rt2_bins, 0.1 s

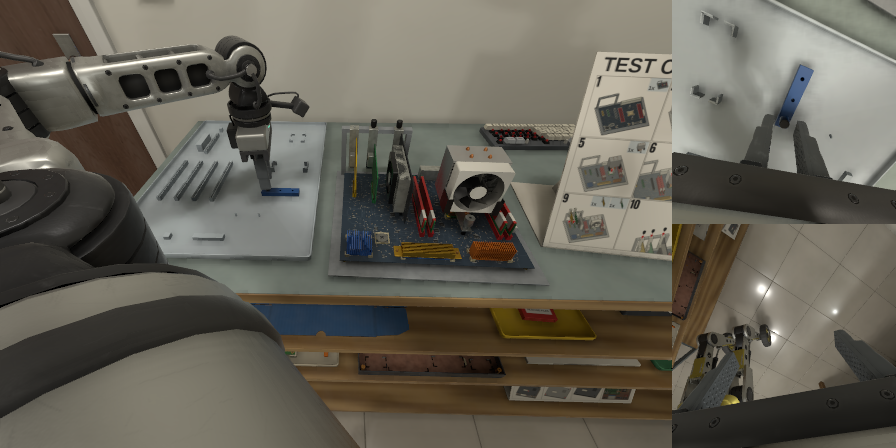R 334 -439 272, 0 0 -100, 0 -100 0, 110. L 314 493 43, 0 0 -100, -59 -80 0, 24. Base. Head 46 45. Camera 96 59 372, 49 51 -70, 72 -69 0

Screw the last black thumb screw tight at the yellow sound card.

0 128 128 128 128 128 128 0 128 128 125 128 128 128 199 128 128 128 128 128
